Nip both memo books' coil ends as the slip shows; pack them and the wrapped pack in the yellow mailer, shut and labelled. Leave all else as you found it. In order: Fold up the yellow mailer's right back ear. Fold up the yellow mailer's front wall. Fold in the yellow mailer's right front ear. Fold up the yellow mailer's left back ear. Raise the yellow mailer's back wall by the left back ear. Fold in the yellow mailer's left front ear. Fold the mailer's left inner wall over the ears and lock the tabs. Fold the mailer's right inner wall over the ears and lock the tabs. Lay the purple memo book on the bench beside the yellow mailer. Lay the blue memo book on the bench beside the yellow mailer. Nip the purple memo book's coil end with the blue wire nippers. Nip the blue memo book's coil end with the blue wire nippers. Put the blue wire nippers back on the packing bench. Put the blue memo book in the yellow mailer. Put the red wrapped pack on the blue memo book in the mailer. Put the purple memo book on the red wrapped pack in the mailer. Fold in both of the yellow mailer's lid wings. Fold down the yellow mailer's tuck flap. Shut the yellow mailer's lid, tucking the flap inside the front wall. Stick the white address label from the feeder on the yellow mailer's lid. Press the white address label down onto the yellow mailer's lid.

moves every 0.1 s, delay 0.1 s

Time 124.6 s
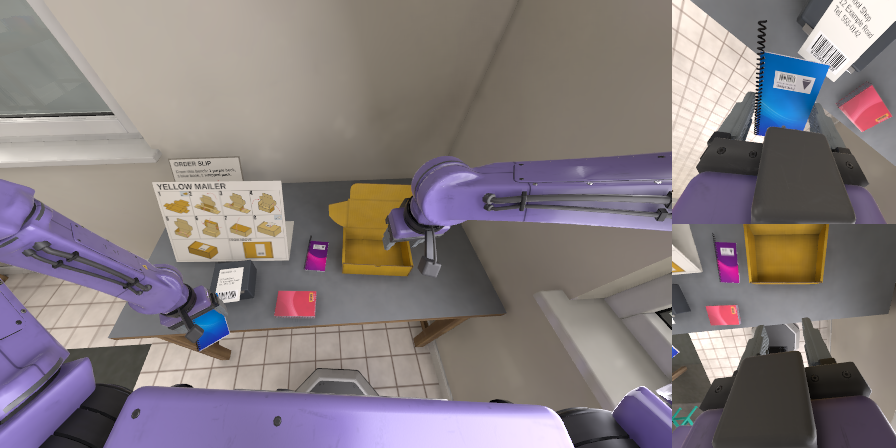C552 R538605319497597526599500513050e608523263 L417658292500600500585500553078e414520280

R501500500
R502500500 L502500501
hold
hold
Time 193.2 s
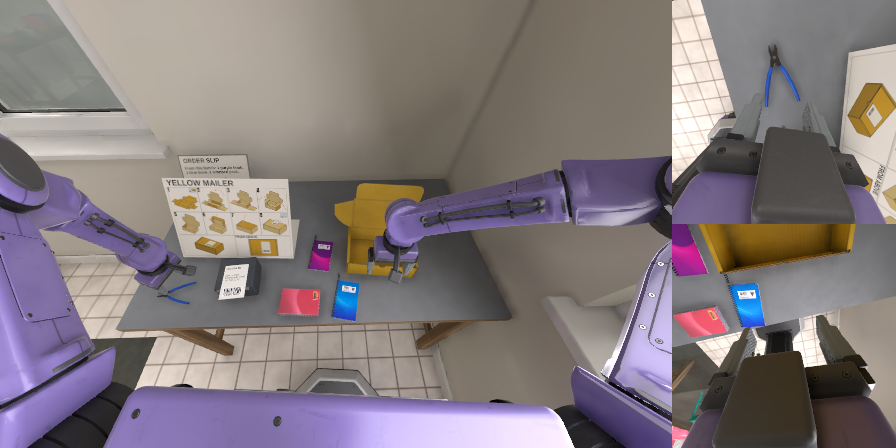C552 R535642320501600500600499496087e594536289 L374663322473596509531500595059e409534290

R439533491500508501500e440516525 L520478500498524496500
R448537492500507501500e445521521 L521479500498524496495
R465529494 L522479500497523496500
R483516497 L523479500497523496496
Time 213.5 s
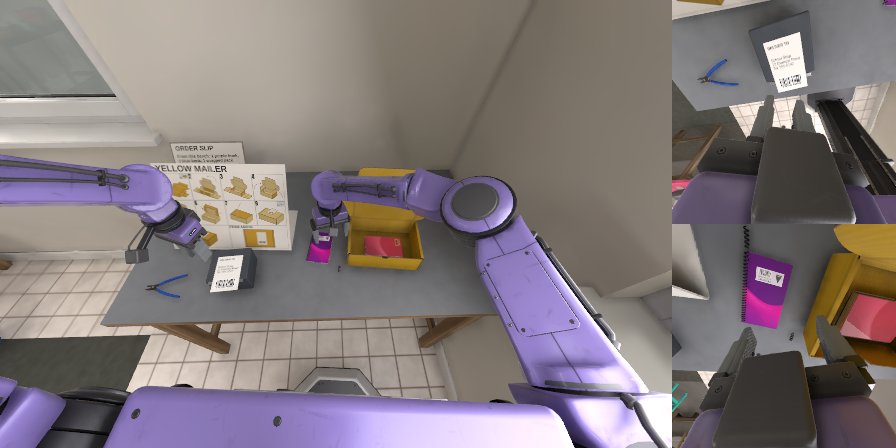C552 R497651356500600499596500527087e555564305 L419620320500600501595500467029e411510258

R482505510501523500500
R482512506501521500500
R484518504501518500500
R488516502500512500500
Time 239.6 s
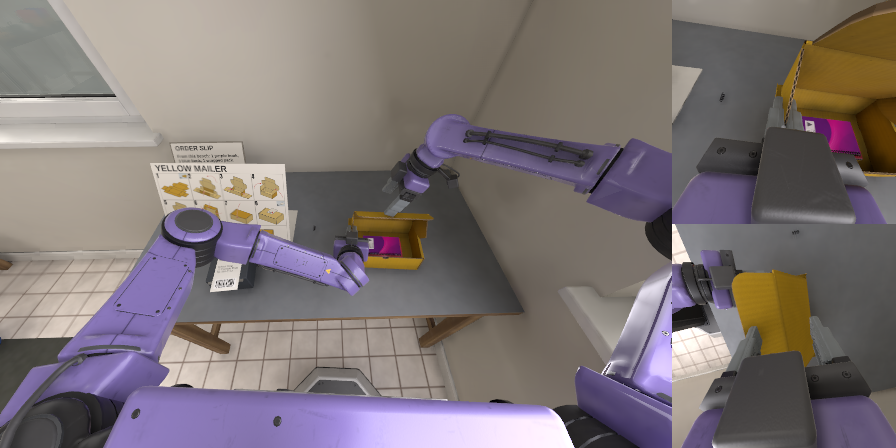C552 R538612356465593509505493600071e607545286 L515644359508538592600501491006e435585309

R500532498494500500500e498515509
R501530503490500500500e491517515
R501526507488500500489e485517518
R501521507490500500500
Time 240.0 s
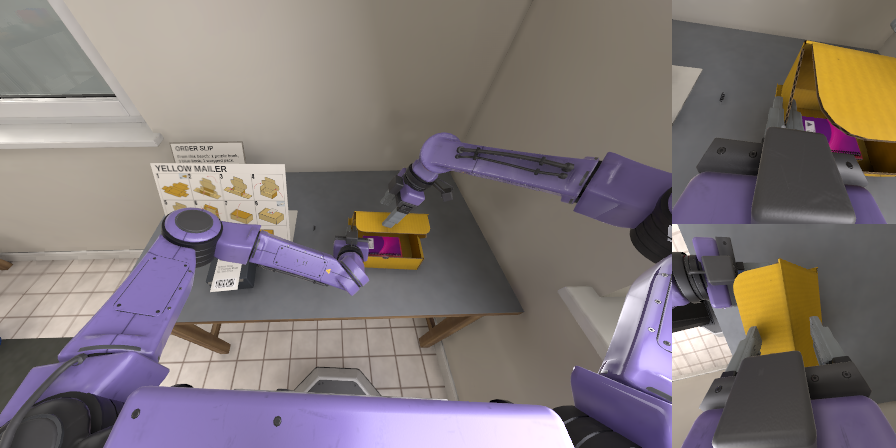C552 R538622354464593503505499600071e606549288 L515644359508538592600501491006e435585309

R500516506495499500475
R500511505504499499500
R501510505512500499490
R501508505517500499490
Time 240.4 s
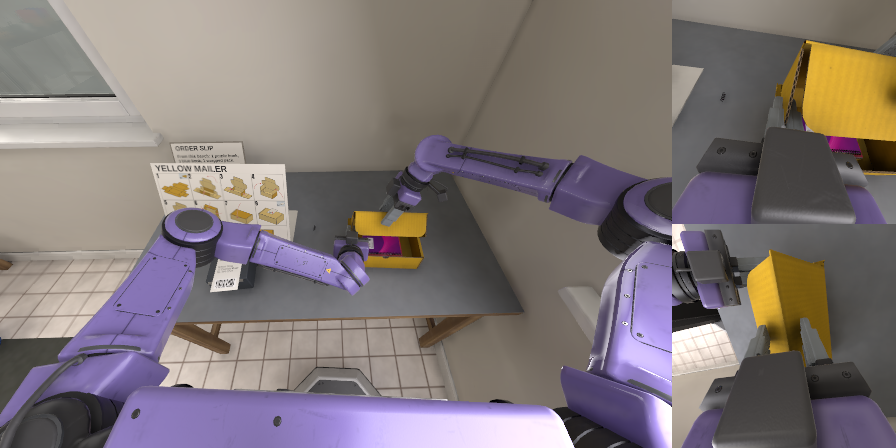C552 R538627356464593495505507600045e603553292 L515644359508539592600501491006e436585309

R500507504519500499494
R500506505518500499500
R500505505518500498492
R500504507517500499500
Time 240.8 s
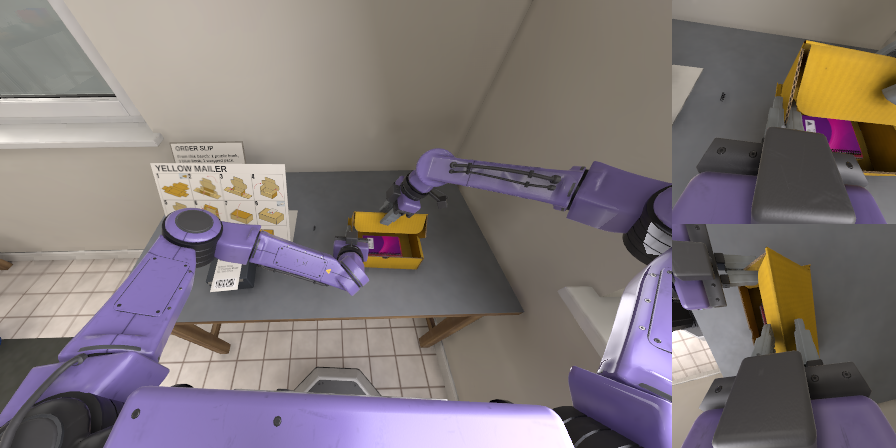C552 R538628357465593515505486599031e607550288 L515644359508539592600501491006e436585309

R500503506516500499492
R500502505512500500500e506500495
Re504501497
hold
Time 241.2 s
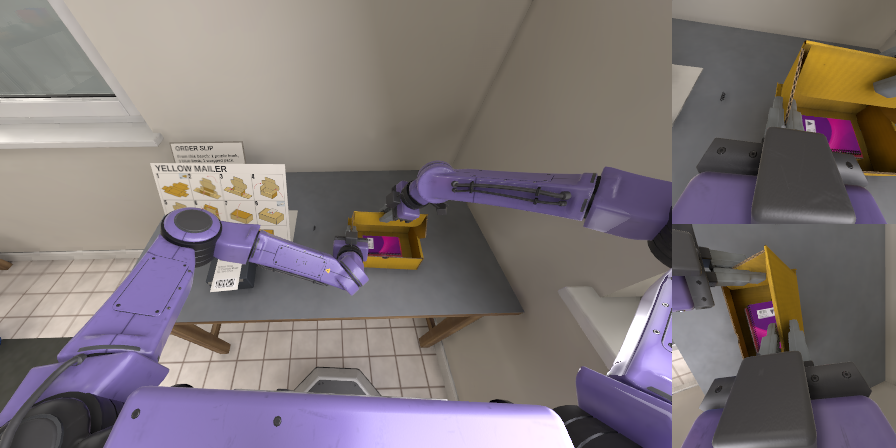C552 R538629359466589532505468594017e610548285 L515644359508539592600501491006e435585309

hold
hold
hold
R500500500
hold
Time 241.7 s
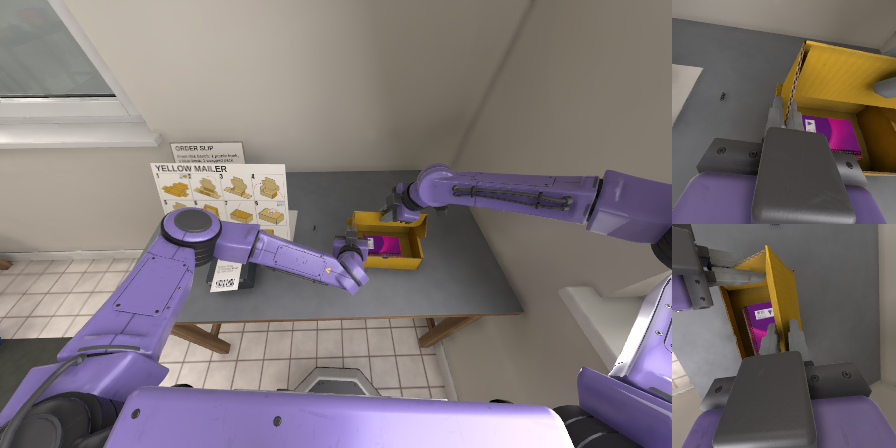C552 R538629359466588534505466594017e610548284 L515644359508540591600501491006e435585309

hold
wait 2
L500500500500500500510
L500500500500500500509
hold
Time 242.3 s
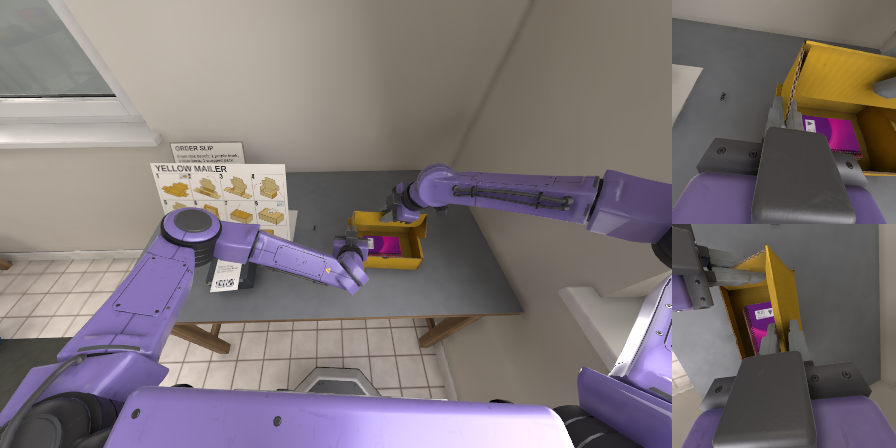C552 R538629359466588534505466594017e610548284 L515644358508540591600501491006e435585309

hold
L500500500500500500515
hold
hold
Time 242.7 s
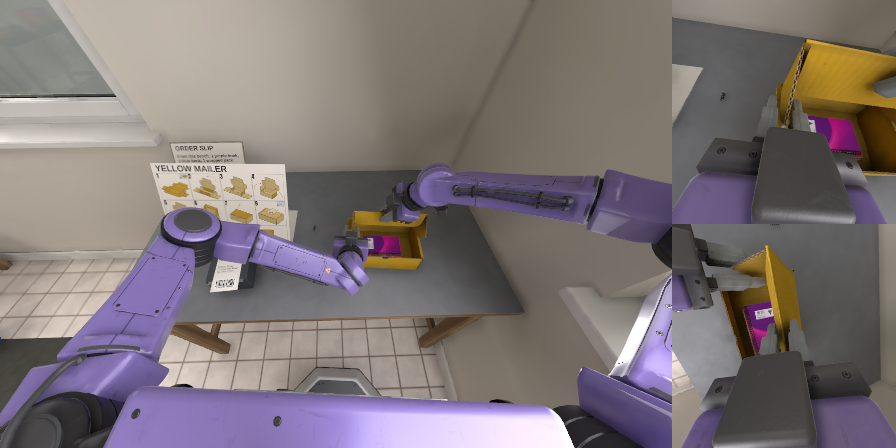C552 R538629359466588534505466594017e610548284 L515644358508540591600501491030e435585309

hold
L500498496
L498491481
R500503499502500500500 L495485468
R501508495508500498500 L489480461
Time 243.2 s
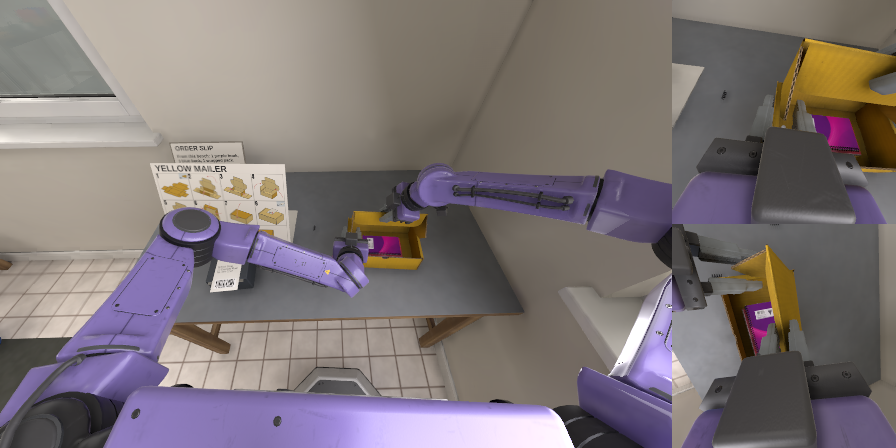C552 R538629359466588534505466594017e610548284 L515643355508540591600501491030e435585309

R502514489515501497503 L480479465
R501520484518500497500e506495492 L466479474
R500522482519500499500e512509493 L453479484
R499524481518499500500 L445479490
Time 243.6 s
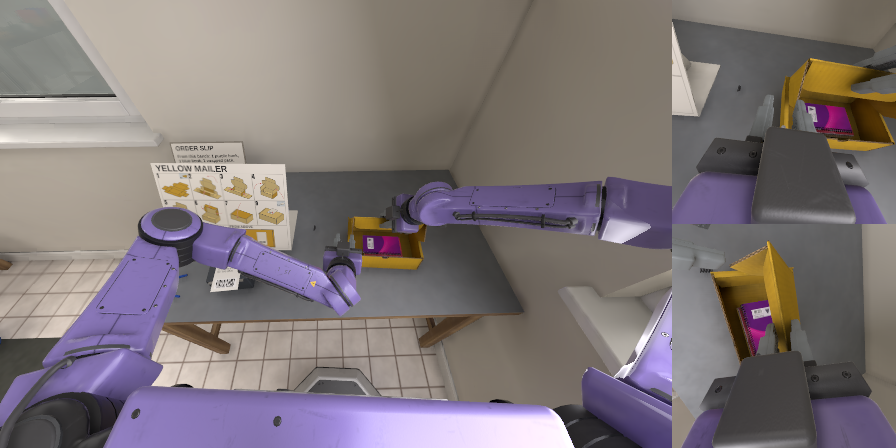C552 R538632356469582548504451587022e611546283 L507636344509540591600501490030e428584308

R499524482518500500506 L448480493
R499525484516500500500 L464487495
R499524486514500500504
R499523487510500500500
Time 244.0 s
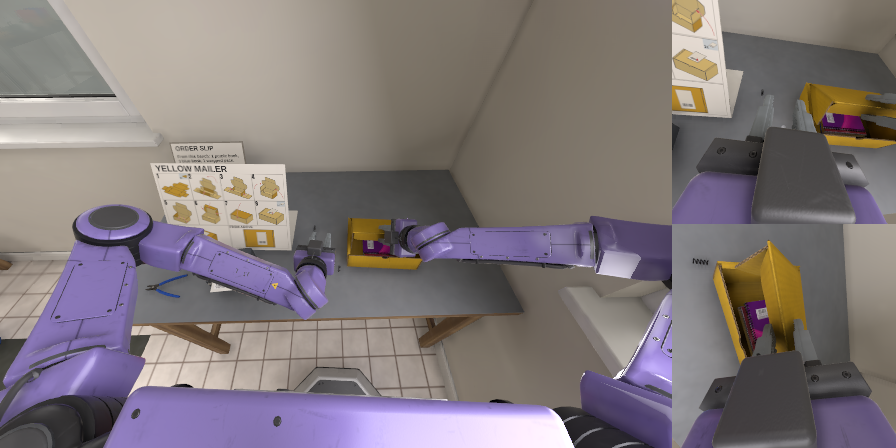C552 R538640350469571564503434575034e618557280 L492630341509540591600501490030e411577304

R499520490507500500500
R499513493
hold
hold
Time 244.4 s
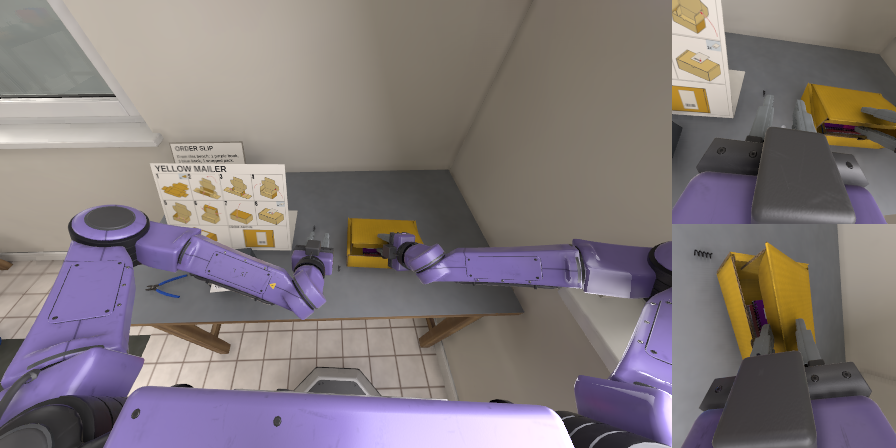C552 R538646347469565569503428569034e620567279 L491630341508540591600501491030e409577303

hold
R500501499
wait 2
R500502497495501501508
R499503495490501501517
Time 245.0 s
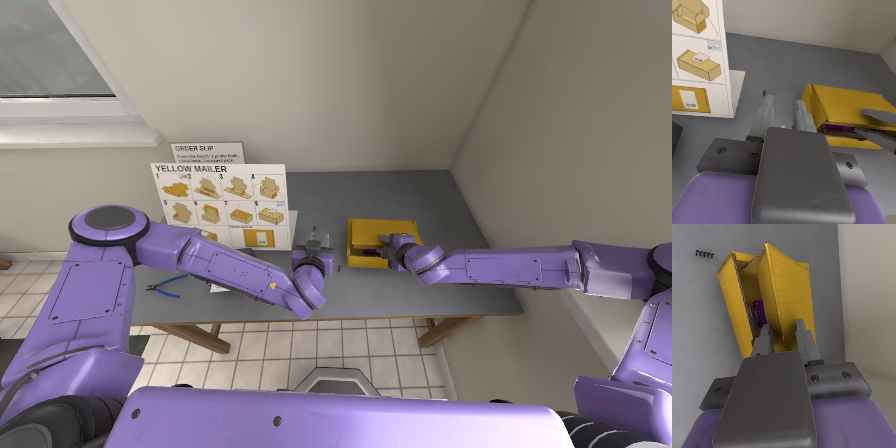C552 R538646346469565569503428569034e621567279 L491630341508540591600501491030e410577303

R499504494485501501500
R498505494484500500509
R498504494483500501500
R497504493483501501500
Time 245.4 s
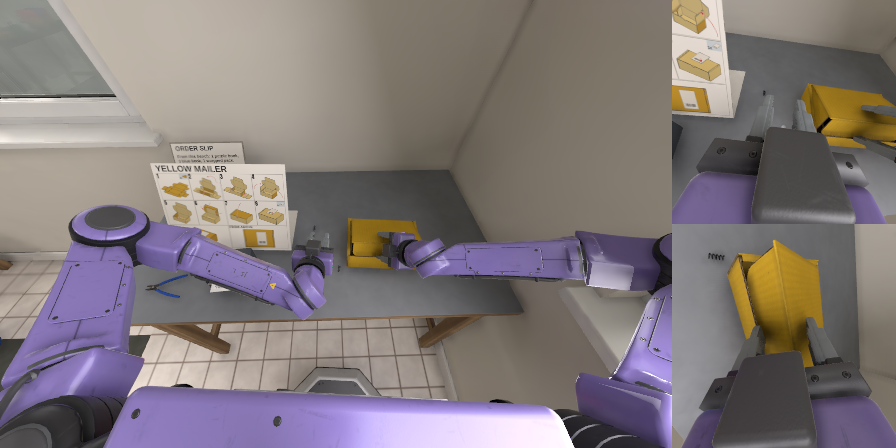C552 R537647345469574560505438578061e619562281 L491630341508540591600501491030e410577303

R498505493482501501500
R499506493480500501504
R500506494479500501500
R500505496479500501500
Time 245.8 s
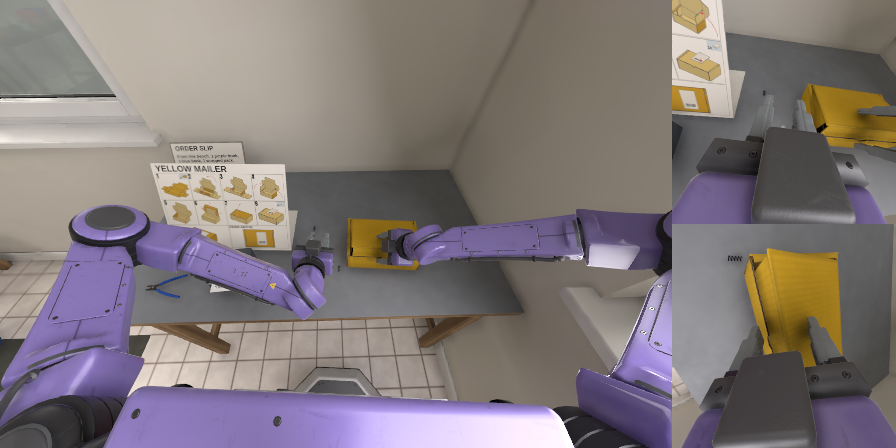C552 R537649342468584544506455589065e612553284 L491630341508540591600501491030e410577303

R500506497479501501500
R499506497479500501500
R499507496479500502500
R499507496481500502500
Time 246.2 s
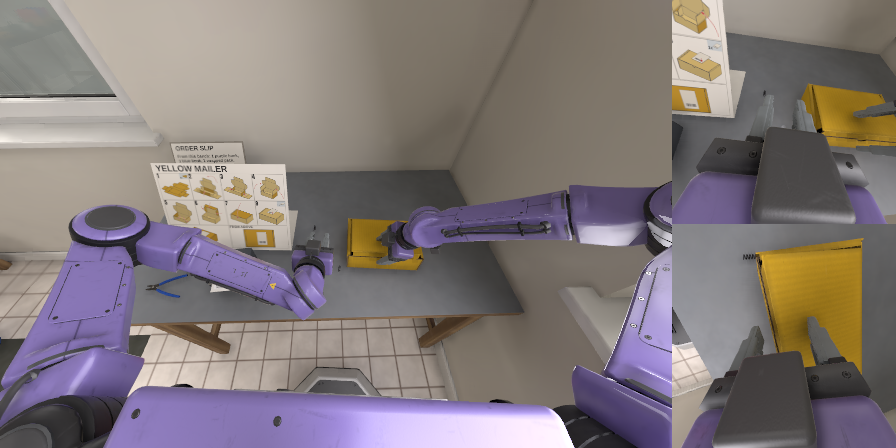C552 R537651341468592523507478597065e606547288 L491630341508540591600501491030e410577303

R499506497486500502500
R500505498491500501500
R500504499494500500500
R500504499496500500500
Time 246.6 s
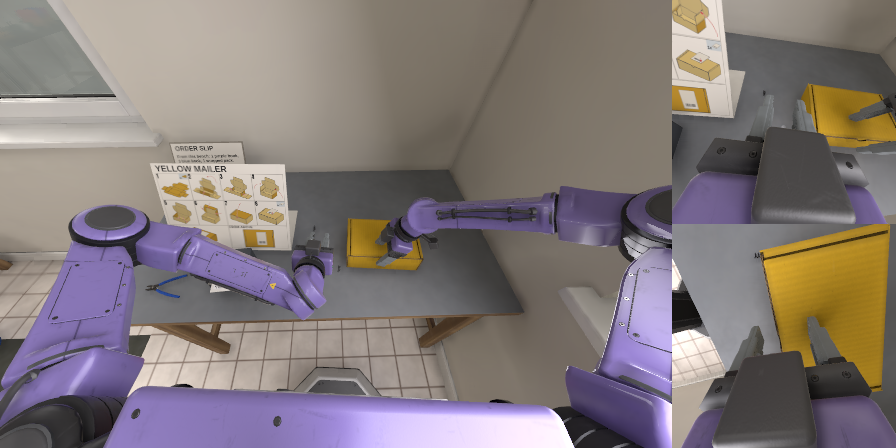C552 R537652340466594506506496600065e606553289 L491630341508540591600501491030e410577303

R500503499497500500500
hold
hold
hold
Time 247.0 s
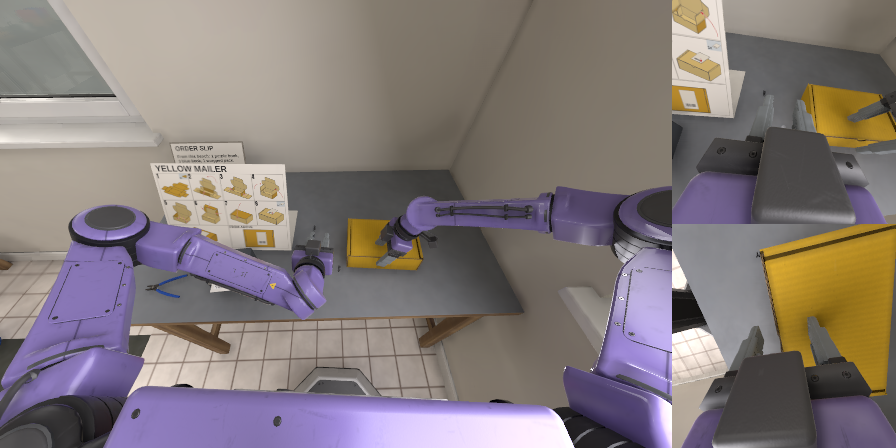C552 R537653340466594503506499600065e606555290 L491630341508540591600501491030e410577303

R502481499
R507463499499500500503
R523456499500500500500 L500500500
R540467496500500500503e531494469
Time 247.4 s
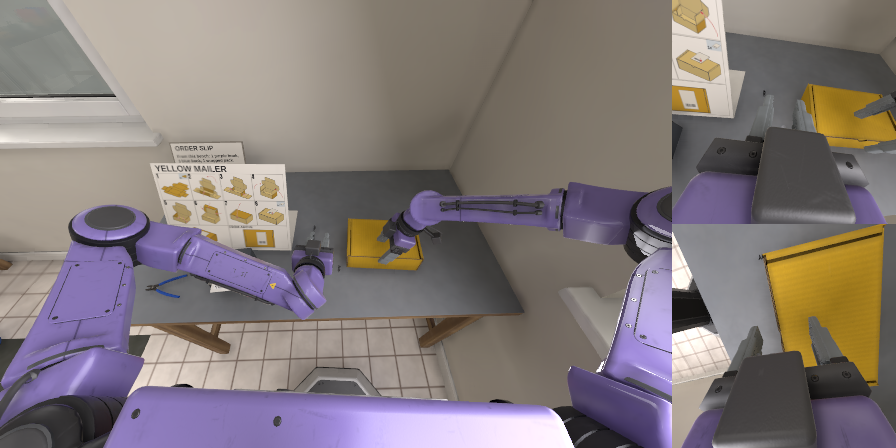C552 R538646340466594502506500600068e607552288 L491630341508540591600501491030e410577303

R557481495
R565489495
R569492495
R569493495499500500504
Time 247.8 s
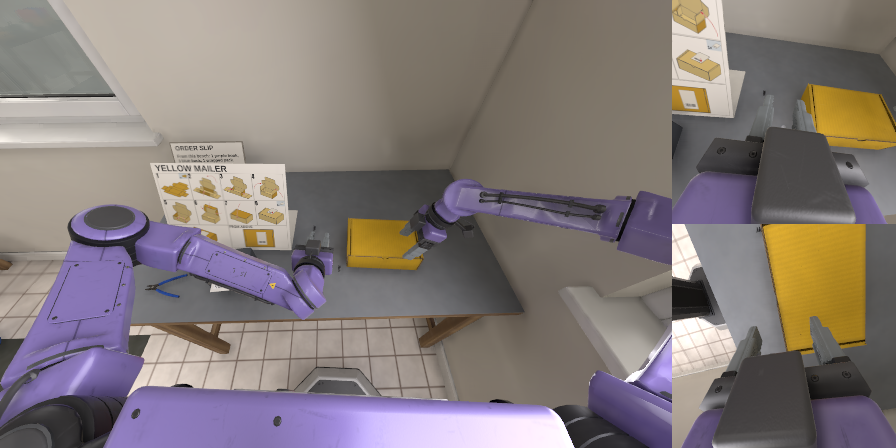C552 R556638339465594503507499600070e618551277 L491630341508540591600501491030e409577303

R569493495e527515463
R569493495500500499503e524517464
R569493495500500499500
R570493495500500499503
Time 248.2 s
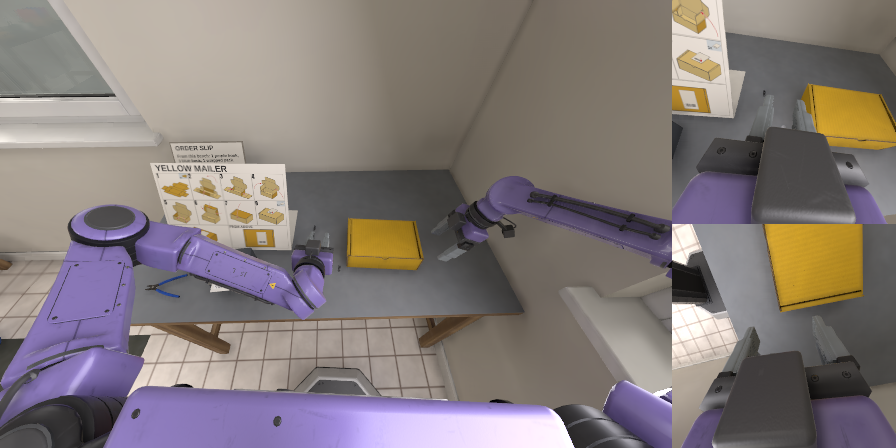C552 R579636337465594503507499600078e628556264 L491630341508540591600501491030e410577303

R569493495
R566494495
R547496496
hold
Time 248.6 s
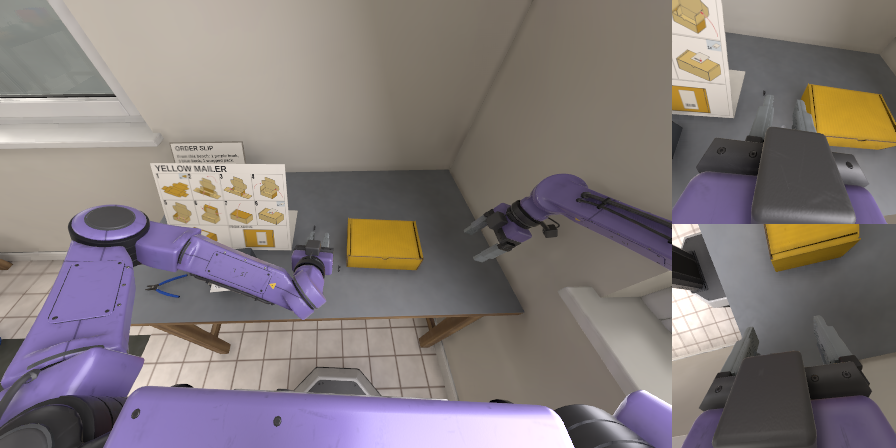C552 R602634336465594503507499600081e633560255 L491630341508540591600501491030e410577303

hold
R501500500
hold
B499500501
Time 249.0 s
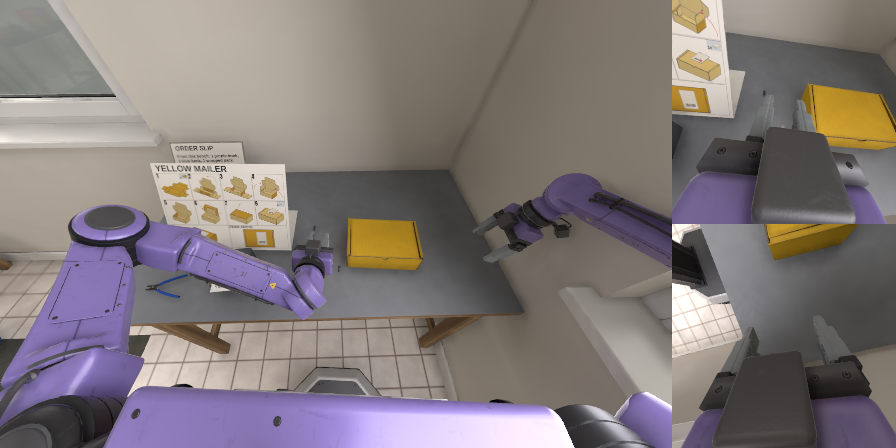C552 R606633336466594503507500600081e634561253 L491630341508540591600501491030e410577303

B491500508
B476500520
R499498498 B459499534
R497496496 L497497495 B448498544
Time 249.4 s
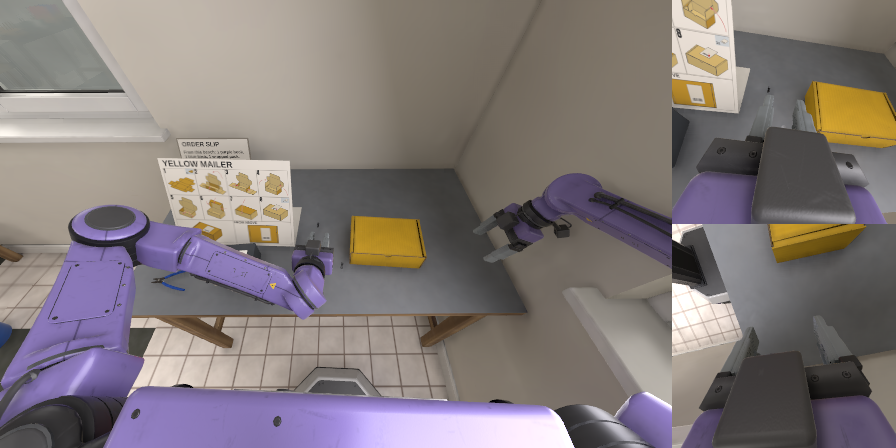C552 R606634335466594502507500600081e633561251 L491630340508540591600501491030e410576304

B445498547
B450498542
L501501502 B462499531
R503503503 B479500517
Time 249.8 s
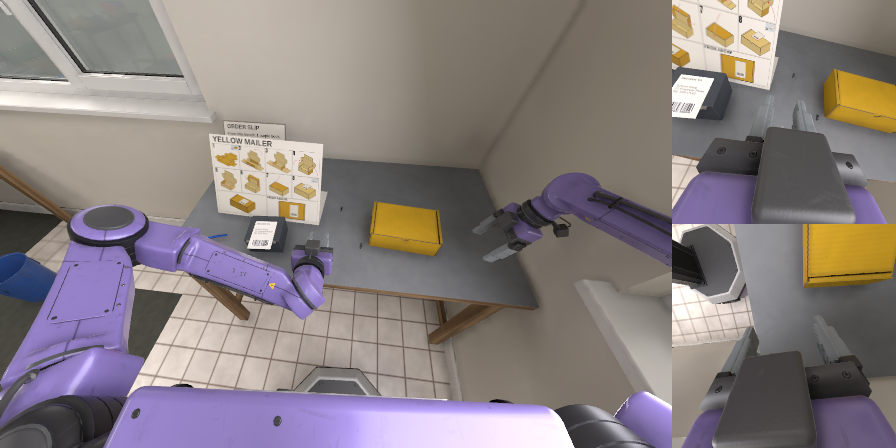C551 R606633336466594503507499600081e635561255 L491629342508539592600501491030e411577308

L503502504
R502502502
hold
hold
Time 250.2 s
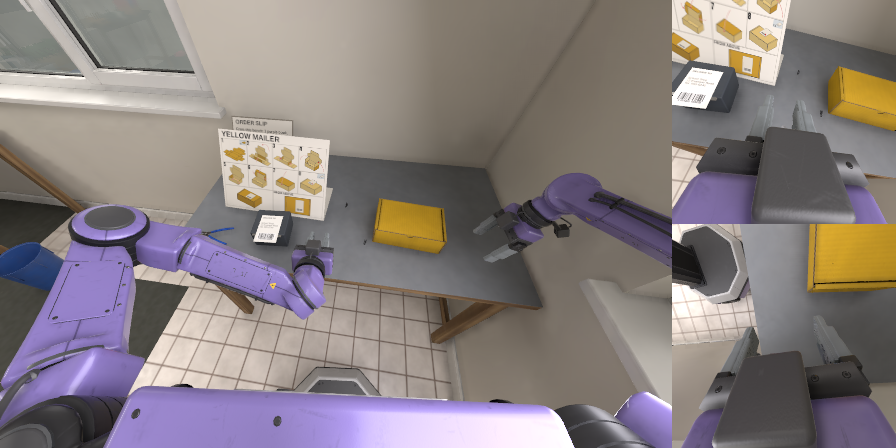C552 R606633335466594502507500600081e633561252 L491630341508540591600501491030e409577302

hold
hold
hold
hold
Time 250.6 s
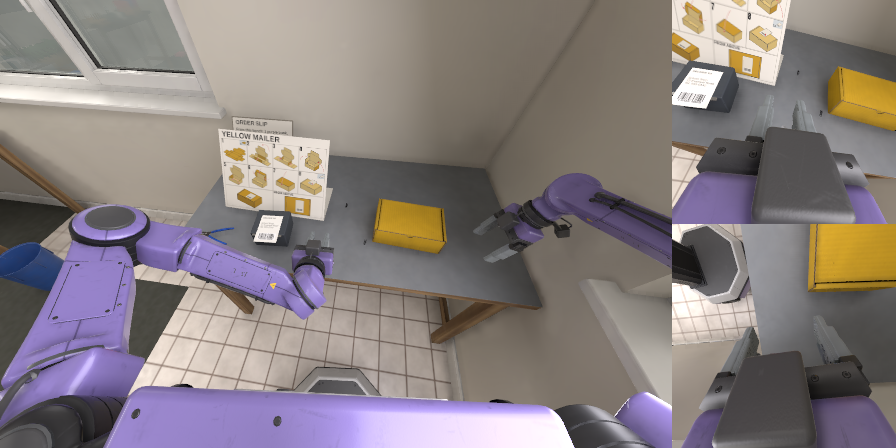C552 R606633336466594503507500600081e634561253 L491630341508540591600501491030e410577303

hold
hold
hold
L499501500499500500500
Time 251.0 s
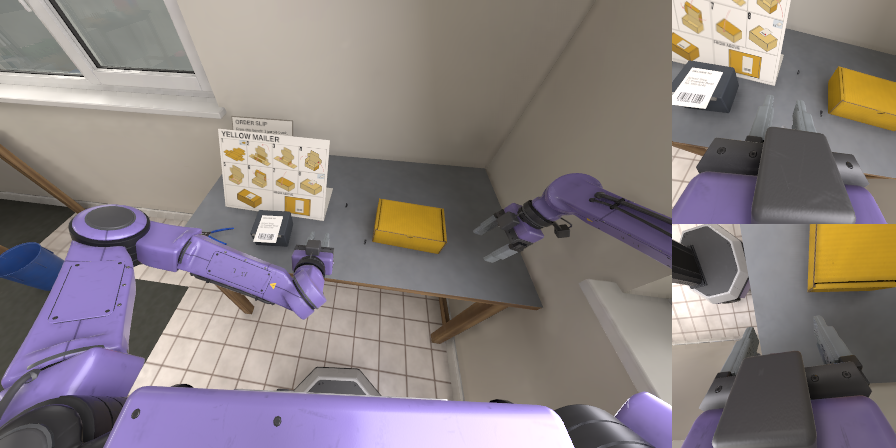C552 R606633336466594503507500600081e634561253 L491630341508540591600501491030e410577303

L495507499497499502500
L487515498492499504500
L478526495486498507500e491494495
L468535490479497509500e487488493
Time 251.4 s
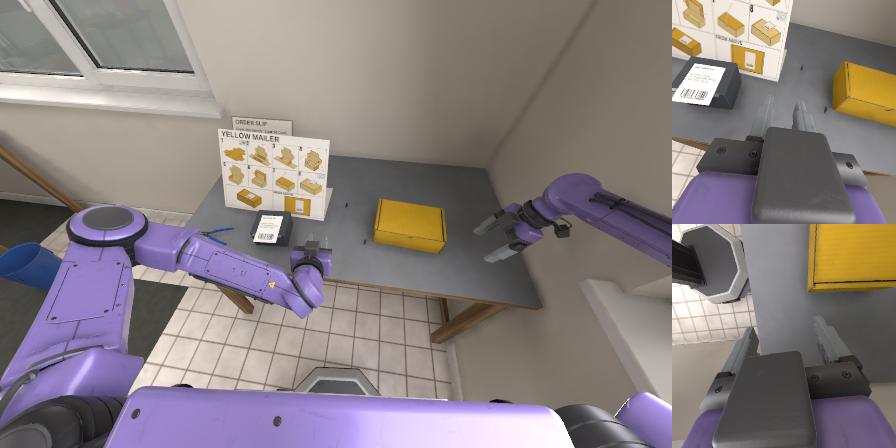C552 R606633335466594503507500600081e633561253 L489633341506544589600503491030e409577303

L459544483473495511500e484486492
Re500500499 L452549474467494510500e480484488
L447551463462492508500e477481485
L447548451457490504500e473481481
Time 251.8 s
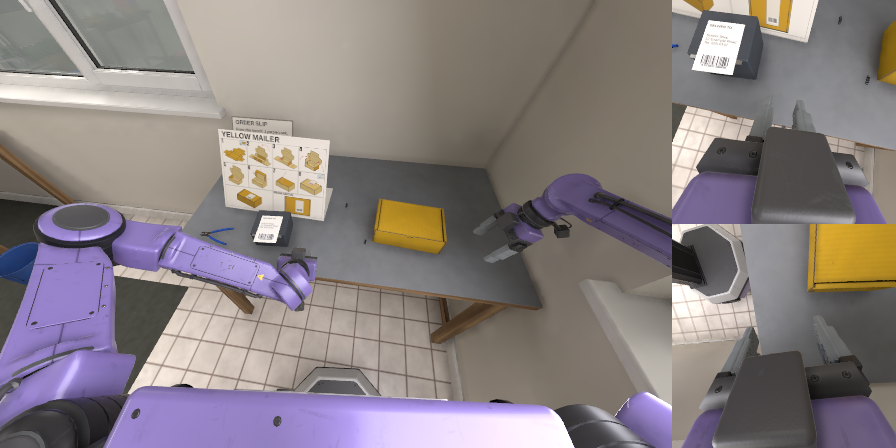C552 R606633335466594503507500600081e634561253 L475648335495570571599513494030e403572300

L451542439453488499500e473480478
L462533429451485492500e470482474
L478521424451482483500e469483470
L498507429455480473500e467484465
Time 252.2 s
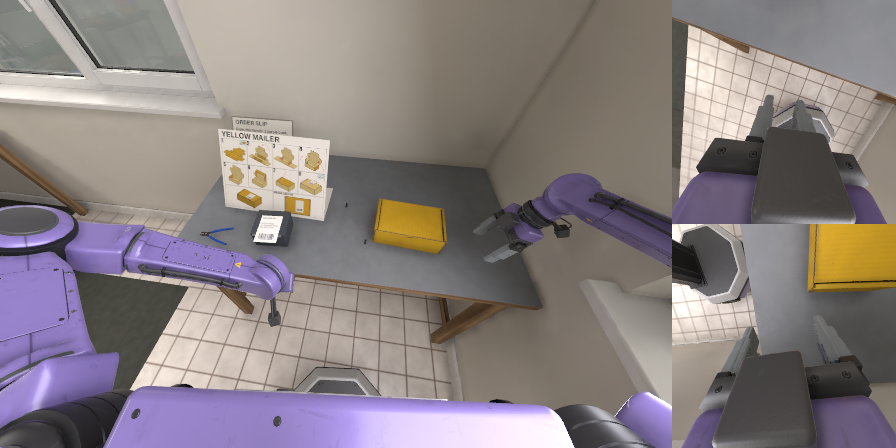C552 R606633335466594503507500600081e634561253 L459662314491597524600509502030e394566292

L515496450465480464500e468488462
L526488478479481459500e470494461
L529483506493480457500e474500462
L525478528504478458500e476503462
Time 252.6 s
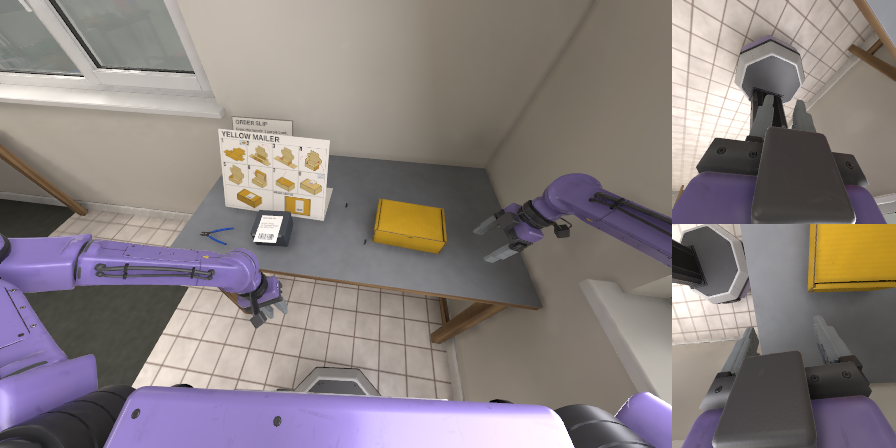C552 R606633336466594503507500600081e634561253 L464661299530595489593474527030e384562280

L516474545513475461500e478505462
L504472556518472466500e480510462
L491472562522469472500e482512463
L477475563523467478500e486515465
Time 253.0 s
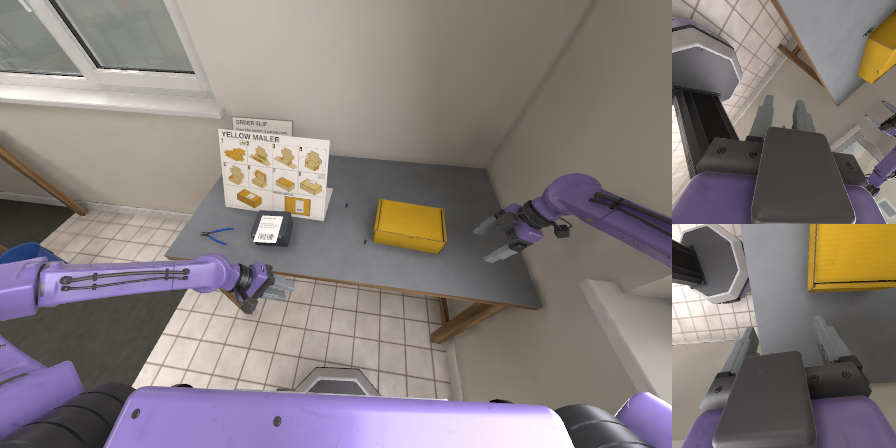C552 R606633335466594503507500600081e634561253 L469652313567572515562434543030e376563268

L465479561522466485500e488515468
L456486554520466491500e490516471
L452491545517467495500e493517475
L453496535514470498500e495515479
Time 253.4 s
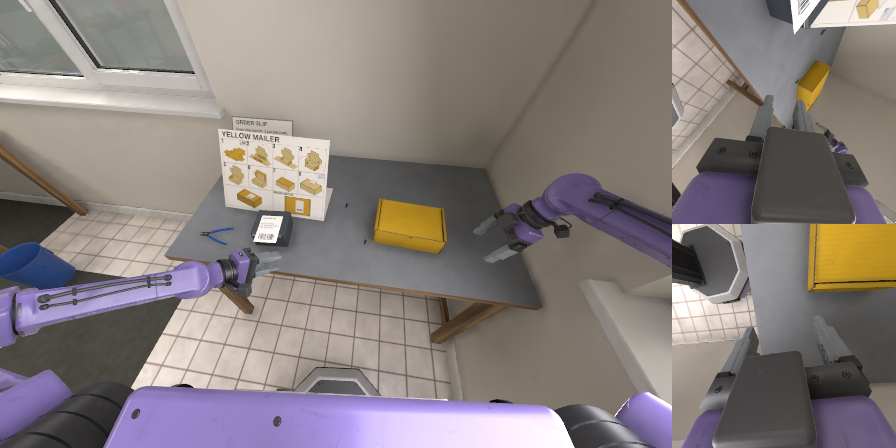C552 R606633335466594503507500600081e634561253 L457645333564551557531415541030e371568257

L455499527510474500500e495514483
L460502519507478501500
L468503513505483502500
L477504507503488502500
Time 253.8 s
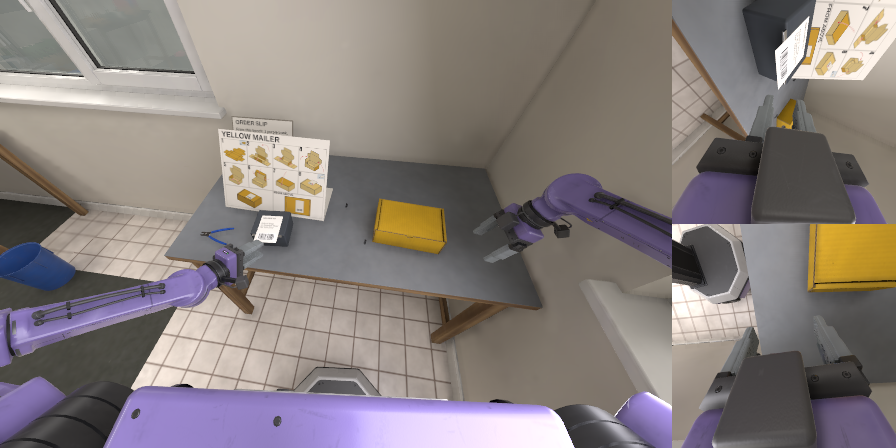C552 R606633335466594503507500600081e634561253 L443645342544543579519410539030e370573250

L487502504
L494501501500496501500
hold
L500500500500499500500
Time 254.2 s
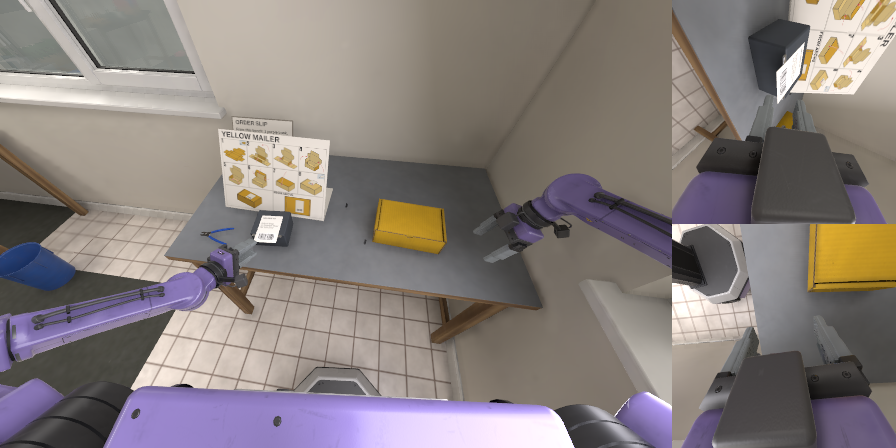C552 R606633335466594503507500600081e634561253 L438646343537542583517409539030e370575249

L500500500
hold
hold
hold
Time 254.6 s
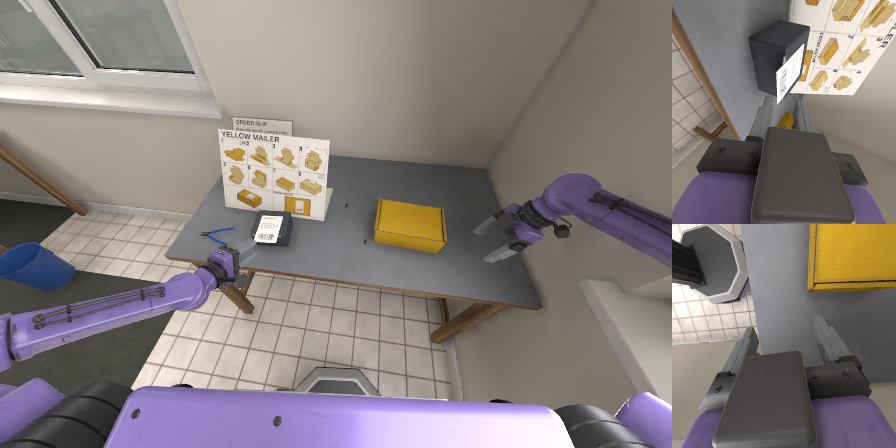C552 R606633335466594503507500600081e634561253 L438646343536542583517409539030e370574249

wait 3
Re500500501 L500504508500500501500e504489519
L504508515500501500500
L509512522
L513513525
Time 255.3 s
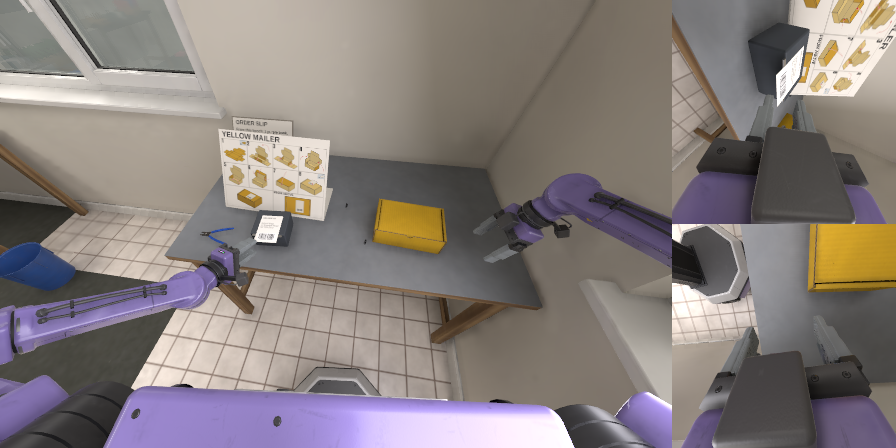C552 R606633336466594503507500600081e634561253 L438647345536543583518409539030e371572254

L512513524500501500500
L509511520
L506507514
L503503508
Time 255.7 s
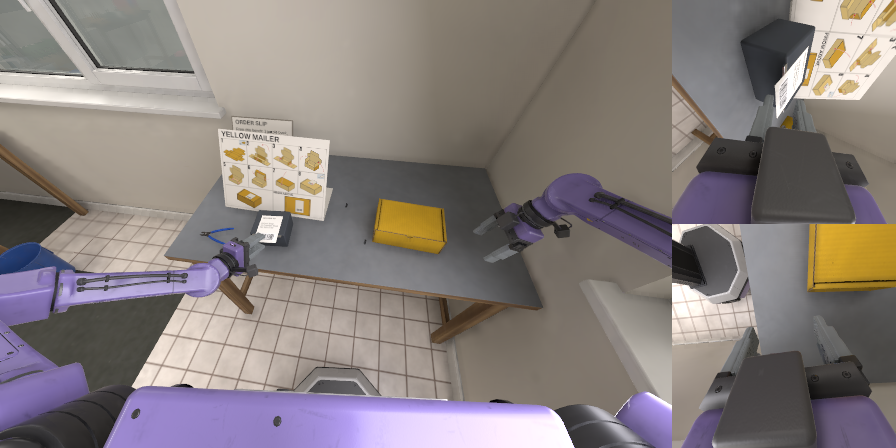C552 R606633335466594503507500600081e633561253 L442651353538542582517409539030e376568270

hold
hold
L500500500500500500490
hold
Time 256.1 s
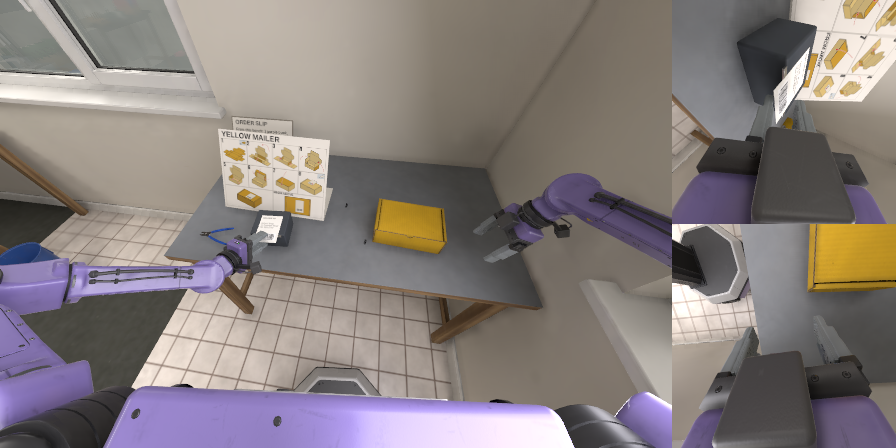C552 R606633335466594503507500600081e634561253 L443652355538542582518409538030e378568273

hold
hold
L500500500500500500490
hold
